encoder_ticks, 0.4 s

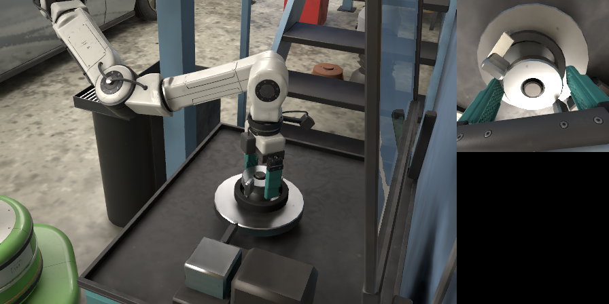R joints 82 66 -55 68 53 -110 152, 645 -573 910, 0 0 -100, -1 -100 0, 94. Torso joints 375. Camera 260 -1309 1515, 32 77 -55, 93 -37 2
2979,2799,1425,2822,2646,799,3782,94,375

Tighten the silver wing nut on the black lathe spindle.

3010,2833,1345,2833,2719,834,3364,94,375
